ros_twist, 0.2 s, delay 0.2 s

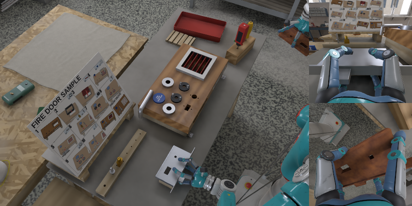R 332 -416 266, -1 1 -100, -1 -100 -1, 84, tips 0 -47 123, 90 0 114, 0 50 123, -88 0 115. L 453 364 57, 99 15 -1, 11 -70 70, 54, tips 0 34 123, 35 0 123, 0 -34 123, -34 0 123. Base. Camera 195 841 1229, 37 -47 -80, -79 -61 -1

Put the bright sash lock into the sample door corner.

right_twist: {linear: {x: 0.000, y: 0.000, z: 0.000}, angular: {x: 0.00, y: 0.00, z: 0.00}}
right_gripper: {position: 0.069}
right_thumb: {thumb_x: 0.000, thumb_y: 0.000, thumb_z: 0.000}
right_index: {index_x: 0.000, index_y: 0.000, index_z: 0.000}
right_middle: {middle_x: 0.000, middle_y: 0.000, middle_z: 0.000}
right_ring: {ring_x: 0.000, ring_y: 0.000, ring_z: 0.000}
left_twist: {linear: {x: 0.000, y: 0.000, z: 0.000}, angular: {x: 0.00, y: 0.00, z: 0.00}}
left_gripper: {position: 0.039}
left_thumb: {thumb_x: 0.000, thumb_y: -0.014, thumb_z: 0.000}
left_index: {index_x: -0.012, index_y: 0.000, index_z: 0.000}
left_middle: {middle_x: 0.000, middle_y: 0.015, middle_z: 0.000}
left_ring: {ring_x: 0.007, ring_y: 0.000, ring_z: 0.000}
cmd_vel: {linear: {x: 0.000, y: 0.000}, angular: {z: 0.00}}
